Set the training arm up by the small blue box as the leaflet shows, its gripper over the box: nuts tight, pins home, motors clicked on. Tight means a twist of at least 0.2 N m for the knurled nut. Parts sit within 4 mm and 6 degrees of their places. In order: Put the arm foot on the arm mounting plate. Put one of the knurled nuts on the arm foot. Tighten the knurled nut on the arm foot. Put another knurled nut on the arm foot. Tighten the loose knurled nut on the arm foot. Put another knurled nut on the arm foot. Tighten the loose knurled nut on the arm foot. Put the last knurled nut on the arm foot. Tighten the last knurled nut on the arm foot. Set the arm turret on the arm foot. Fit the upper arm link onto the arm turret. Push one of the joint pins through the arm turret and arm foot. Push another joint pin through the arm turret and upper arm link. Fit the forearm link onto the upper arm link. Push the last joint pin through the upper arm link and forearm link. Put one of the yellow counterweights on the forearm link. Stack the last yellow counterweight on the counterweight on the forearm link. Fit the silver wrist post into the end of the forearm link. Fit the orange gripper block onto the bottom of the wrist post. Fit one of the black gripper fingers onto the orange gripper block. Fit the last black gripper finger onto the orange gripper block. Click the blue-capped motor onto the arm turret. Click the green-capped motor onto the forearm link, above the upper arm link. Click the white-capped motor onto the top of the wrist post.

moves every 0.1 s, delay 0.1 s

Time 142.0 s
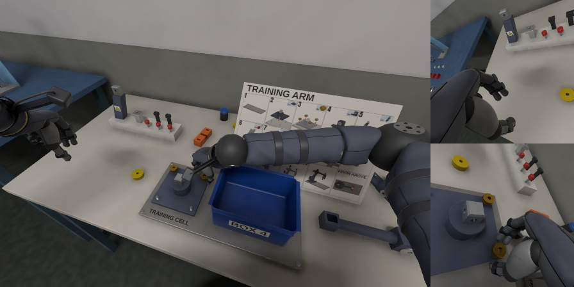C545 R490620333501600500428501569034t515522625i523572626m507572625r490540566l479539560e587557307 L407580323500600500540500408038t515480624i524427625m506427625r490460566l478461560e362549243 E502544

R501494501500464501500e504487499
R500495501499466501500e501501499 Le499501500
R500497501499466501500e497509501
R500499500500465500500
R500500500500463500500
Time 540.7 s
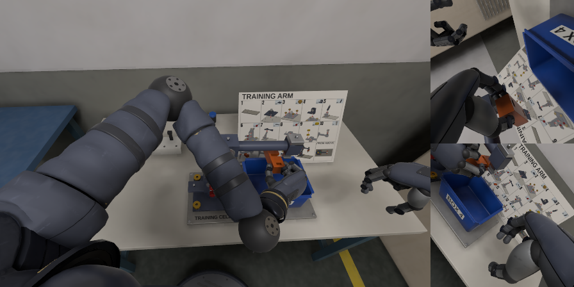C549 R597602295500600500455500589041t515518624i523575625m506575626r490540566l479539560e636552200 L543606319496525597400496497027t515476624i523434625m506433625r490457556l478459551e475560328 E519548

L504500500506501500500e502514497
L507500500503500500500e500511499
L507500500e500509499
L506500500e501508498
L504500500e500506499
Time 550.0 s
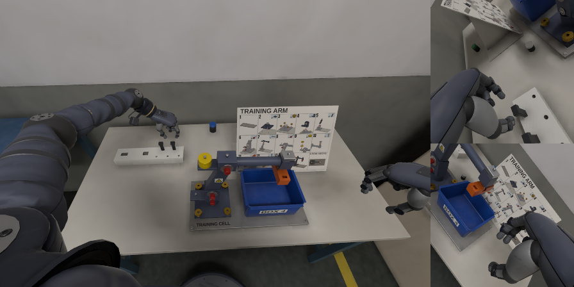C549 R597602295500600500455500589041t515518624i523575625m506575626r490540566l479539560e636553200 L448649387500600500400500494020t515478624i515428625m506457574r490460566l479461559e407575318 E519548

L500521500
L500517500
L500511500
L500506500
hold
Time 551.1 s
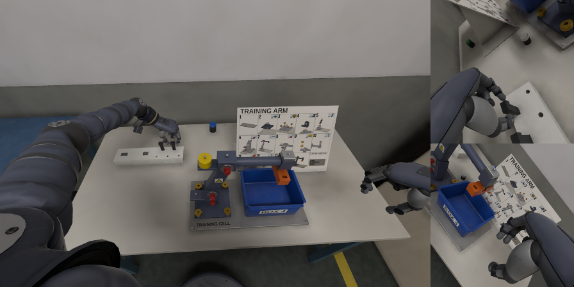C549 R597602295500600500455500589041t515518624i523575625m506575626r490540566l479539560e636553200 L448657387500600500400500494014t515474624i515433625m506457574r490460566l479461559e410579318 E519548

Lt500497500i500505500
Lt499497500i500505500
Lt499496500i500505500
Lt500501500i500501500
Lt501493498i501508497m500500499r500500499l500500499
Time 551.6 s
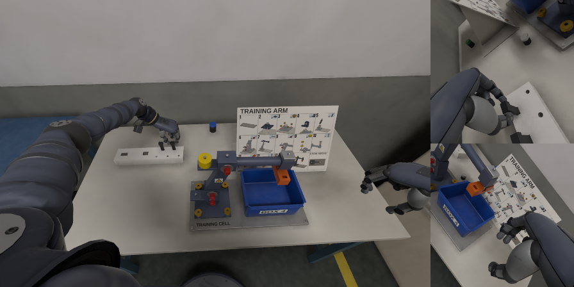C549 R597602295500600500455500589041t515518624i523575625m506575626r490540566l479539560e636553200 L448657387500600499400500494008t515471624i515438626m506457574r490460566l479461559e411579318 E519548

Lt502486496i503515495m500500497r500500497l500500497
Lt502480493i503519492
Li503518493m500500497r500500497
Lt502480494i503518493m500500497r500500497l501499498
Lm500500497l501499498
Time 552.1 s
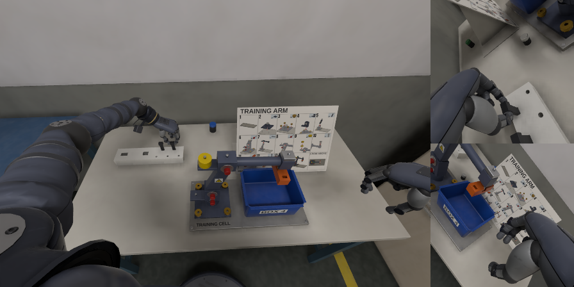C549 R597602295500600500455500589041t515518624i523575625m506575626r490540566l479539560e636552200 L448657387500600499400500494006t515470624i516441625m506456570r490460562l479461556e411579318 E519548

Lm500500497r500500497l501499498
Lm500500497r500500497l500500498
L500498500
L500488500m500500497r500499497l500500498
L500478500
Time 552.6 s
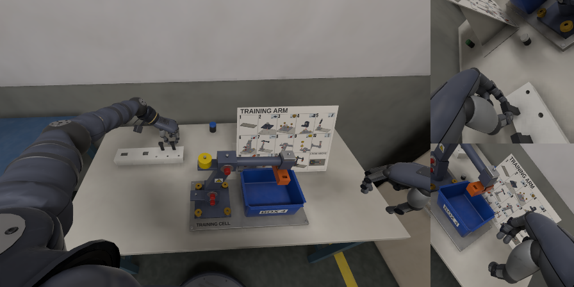C549 R597602295500600500455500589041t515518624i523575625m506575626r490540566l479539560e636552199 L448653387500600499400500494006t515470624i516440625m507456565r490459558l479460553e410578318 E519548

L500471499e486482499
L502469498m500499498r499499499l500499499
L509468495
L519468491
L529466486500500501500r500498499l500499499
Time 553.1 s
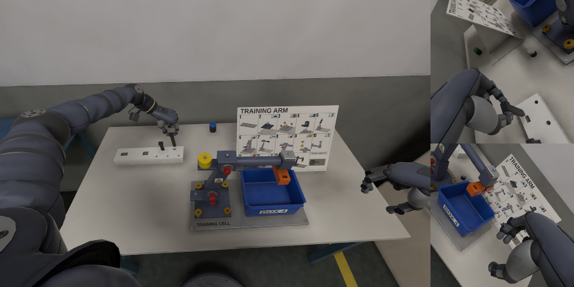C549 R597601295500600500455500589041t515518624i523575625m506575626r490540566l479539560e636552200 L452638385500600500400500494007t515470624i516440625m507455563r490458556l478459551e402569316 E519548

L538463482
L543464479e497482502
L545467478e502483505
L547470477e506487506
L548473476499500500500e510489508
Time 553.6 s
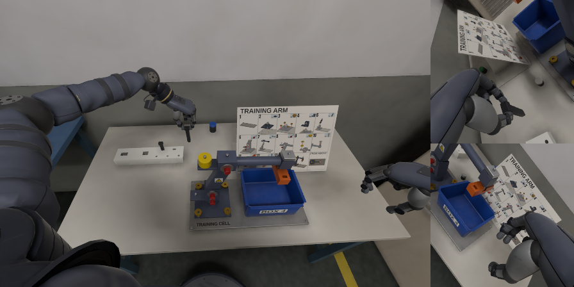C549 R597602295500600500455500589041t515518624i523575625m506575626r490540566l479539560e636553200 L478618373499600500400499494007t515470624i516440625m507455563r490457556l478458551e401560317 E519548

L549475476e515489511
L550476475e518490512
L550476475500500500500e523488514
L551478475
L551479475500500500500
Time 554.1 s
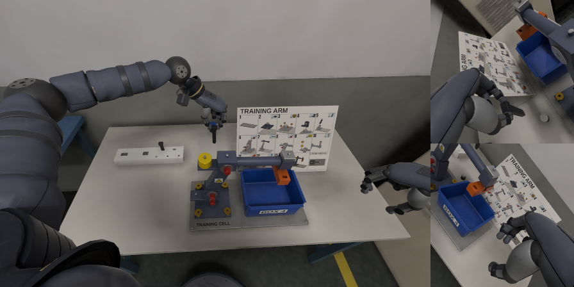C549 R597602295500600500455500589041t515518624i523575625m506575626r490540566l479539560e636553200 L506605360498600499400498494007t515470624i516440625m507455563r490457556l478458551e411554324 E519548

L551481475
L552483475500500501500e537486513
L553483474e541485512
L553485474e544487510
L551488475e544488507
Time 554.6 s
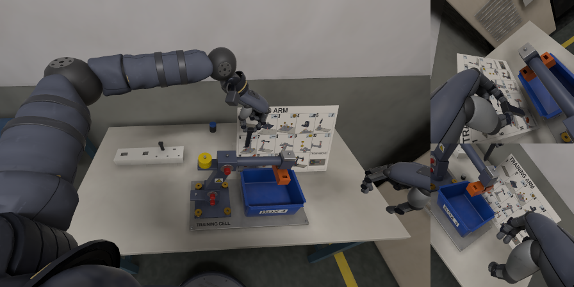C549 R597602295500600500455500590041t515518624i523575625m506575626r490540566l479539560e636553200 L532597348497600499400497494007t515470624i516440625m507455563r490457556l478458551e432547331 E519548

L546492477500500500500e541491504
L540495480e539495502
L530498485e528495500
L519501490500500500500e520499500
L509501495e511501500
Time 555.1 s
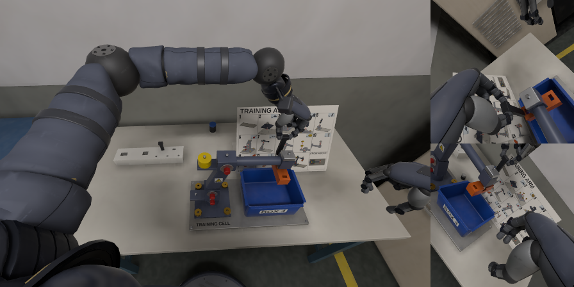C549 R597602295500600500455500589041t515518624i523575625m506575626r490540566l479539560e636552200 L552595338496600499400496494007t515470624i516440625m507455563r490457556l478458551e450544332 E519548

Le503500500
hold
Lt503480493
L500501500
L500506500500500501500
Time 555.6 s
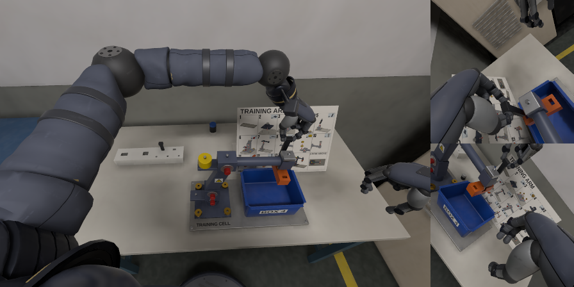C549 R597602295500600500455500589041t515518624i523575625m506575626r490540566l479539560e636553200 L553596338496600499400496494007t516469624i516440625m507455563r490457556l478458551e451544332 E519548

L499510500501499501500
L499510500501499501500
L499508500
L499507500
L499506500
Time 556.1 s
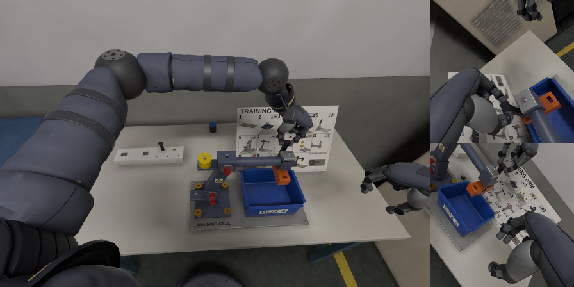C549 R597602295500600500455500589041t515518624i523575625m506575626r490540566l479539560e636553200 L552601338494600500400494493007t516469624i516440625m507455563r490457556l478458551e451546332 E519548

L500503500
L500501500
hold
hold
L499509500
L499519500
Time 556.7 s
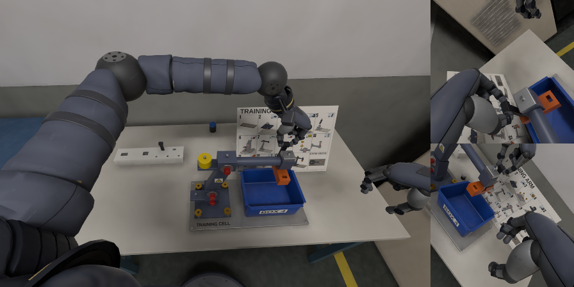C549 R597602295500600500455500589041t515518624i523575625m506575626r490540566l479539560e636553200 L552604338494600500400494493007t516469624i516440625m507455563r490457556l478458551e451547332 E519548

L499523500
L499522500e500507500
L499522499
L499521499
L499517500
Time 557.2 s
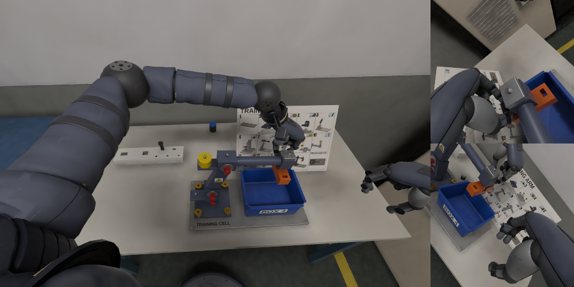C549 R597601295500600500455500589041t515518624i523575625m506575626r490540566l479539560e636552200 L552614338494600500400494493007t516469624i516440625m507455563r490457556l478458551e452552332 E519548

L499511500
L500505500
hold
hold
Lt501485495i502514495
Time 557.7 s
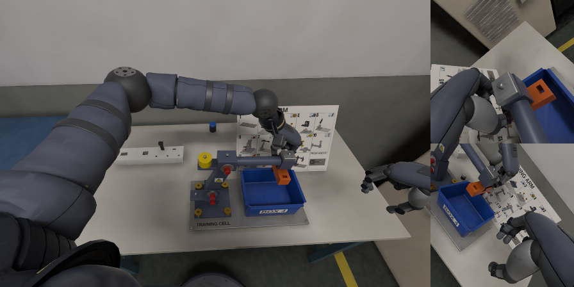C549 R597601295500600500455500589041t515518624i523575625m506575626r490540566l479539560e636552200 L552617338494600500400494493007t516469624i516440625m507455563r490457556l478458551e452554332 E519548

Lt501495499i501505499
Lt500501500i500499500
Lt500502500i500498500
Lt500503500i500497500
Lt500504500i499496500
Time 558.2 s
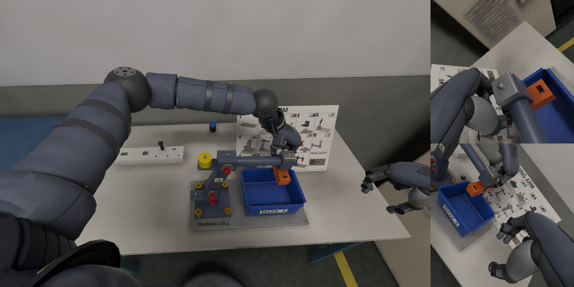C549 R597601295500600500455500589041t515518624i523575625m506575626r490540566l479539560e636552200 L552618338494600500400494493011t516472624i516437626m507455563r490457556l478458551e452554332 E519548

Lt500507500i500492500m500500502r500502504l500502503
Lt500504500m500501507l500501503
Lt499502500i500495500m500501505r500502507l501502506
Lm500500506r500500504l501501503
L499498500m500500505r500500503
